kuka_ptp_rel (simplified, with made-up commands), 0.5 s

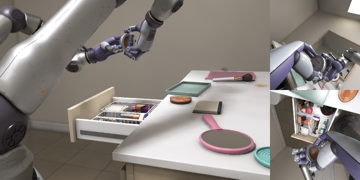R joints -13 46 48 28 78 104, 620 -5 377, 7 99 -8, -3 -8 -100, 65, tips 17 11 137, 26 93 138, 6 92 138, -11 30 85. L joints 3 49 79 106 68 -65, 621 11 375, -8 -99 9, -94 4 -35, 63, tips 16 -11 137, 26 -90 138, 5 -90 138, -11 -28 70. Camera -147 -676 427, 74 63 -23, 64 -77 -4

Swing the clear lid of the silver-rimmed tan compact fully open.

R: GRIP(47.5)
R: SET_thumb({thumb_x 0.7, thumb_y 7.6, thumb_z -3.0})
R: SET_index({index_x -1.1, index_y -6.6, index_z -1.5})
R: SET_middle({middle_x 0.0, middle_y -6.3, middle_z -1.8})
R: SET_ring({ring_x 0.0, ring_y -1.0, ring_z -7.5})
L: GRIP(47.7)
